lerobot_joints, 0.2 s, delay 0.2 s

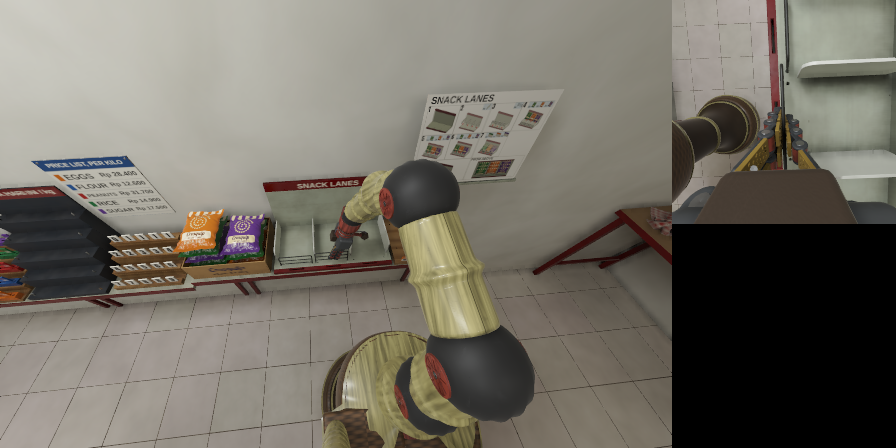R joints -9 8 49 92 28 32 -105, 519 147 946, 1 25 -97, 100 -1 1, 3. Torso joints 306. Base. Head -6 53. Camera 51 185 1790, 60 -6 -80, -10 -100 0
{"j1.pos": -8.9, "j2.pos": 7.5, "j3.pos": 48.9, "j4.pos": 92.3, "j5.pos": 28.1, "j6.pos": 31.5, "j7.pos": -104.9, "grip.pos": 2, "t1.pos": 306.4, "forward.pos": 0.0, "left.pos": 0.0, "turn_left.pos": 0.0, "pan.pos": -5.7, "tilt.pos": 52.8}

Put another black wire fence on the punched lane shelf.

{"j1.pos": -8.7, "j2.pos": 7.7, "j3.pos": 48.9, "j4.pos": 92.1, "j5.pos": 28.1, "j6.pos": 31.6, "j7.pos": -105.1, "grip.pos": 0, "t1.pos": 306.4, "forward.pos": 0.0, "left.pos": 0.0, "turn_left.pos": 0.0, "pan.pos": -5.7, "tilt.pos": 52.8}
